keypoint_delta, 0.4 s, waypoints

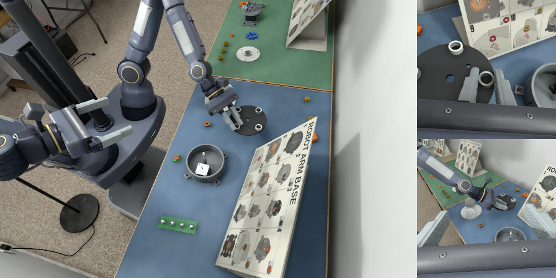R -262 434 359, 73 28 62, 65 1 -76, 110. L 35 706 514, 51 58 -63, -78 0 -63, 22. Base. Camera 813, -8 84 54, 100 9 0

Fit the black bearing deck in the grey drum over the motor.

R500500500499500500499500500 L394462416495500502464499470
